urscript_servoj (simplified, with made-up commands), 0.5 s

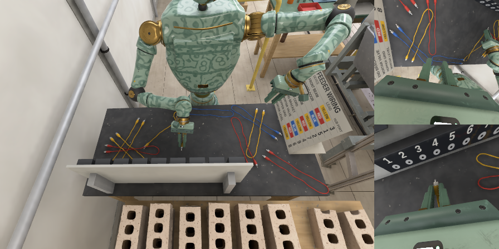R joints 38 28 -64 114 36 -109 106, 481 -121 103, 68 -9 -73, -12 -99 1, 12. L joints -38 108 47 121 143 -87 63, 373 287 312, -1 -34 -94, -5 -94 34, 26. Torso joints 374. Base. Camera 870 -31 969, -51 -6 -86, -1 100 -7
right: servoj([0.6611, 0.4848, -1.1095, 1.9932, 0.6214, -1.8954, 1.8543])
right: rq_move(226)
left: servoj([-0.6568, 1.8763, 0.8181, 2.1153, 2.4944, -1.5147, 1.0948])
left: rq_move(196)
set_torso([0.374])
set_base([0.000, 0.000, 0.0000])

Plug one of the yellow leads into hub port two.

right: servoj([0.7845, 0.3361, -1.1742, 1.7164, 0.5735, -1.6643, 1.6916])
right: rq_move(255)
left: servoj([-0.6588, 1.8756, 0.8177, 2.1152, 2.4929, -1.5127, 1.0929])
set_base([0.000, 0.000, 0.0001])
